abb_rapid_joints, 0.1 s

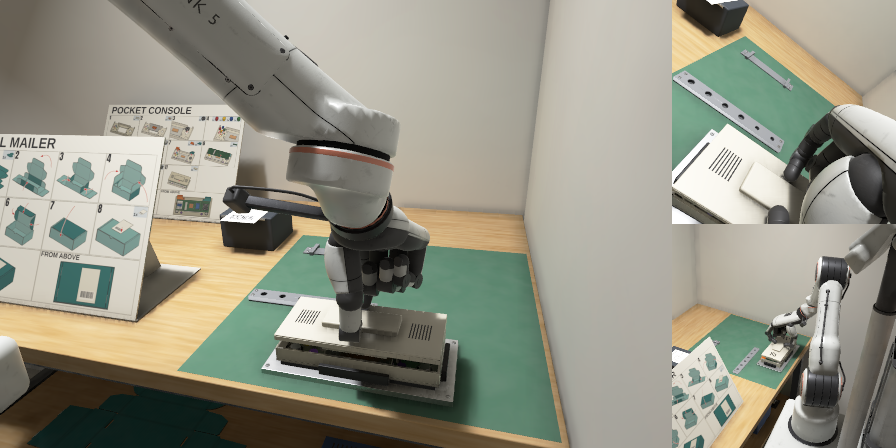R joints 75 27 108 -111 -53 83, 336 -482 861, 2 0 -100, 100 -8 2, 18, tips 24 39 155, 24 94 157, 9 64 89, -14 60 80, -31 59 72. Torso joints 495. Base. Camera -175 -573 1199, 91 21 -36, 21 -98 -4
MoveAbsJ [74.5,26.8,108.4,-111.2,-52.7,83.4], vmax, fine, tool0;
g_MoveTo 18.2;
Set_thumb [24.4,39.1,155.0];
Set_index [24.2,93.6,156.7];
Set_middle [9.0,63.6,89.3];
Set_ring [-14.0,60.1,79.5];
Set_little [-31.2,59.0,72.2];
Set_torso [494.8];
Set_base [0.0,0.0,0.0];

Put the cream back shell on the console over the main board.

MoveAbsJ [74.4,27.0,108.1,-111.6,-52.7,83.7], vmax, fine, tool0;
g_MoveTo 2.8;
Set_thumb [25.3,51.1,150.7];
Set_index [26.1,81.9,151.7];
Set_middle [9.0,63.7,89.3];
Set_ring [-14.2,60.4,79.3];
Set_little [-30.2,59.2,72.9];
Set_base [0.0,-0.1,0.0];
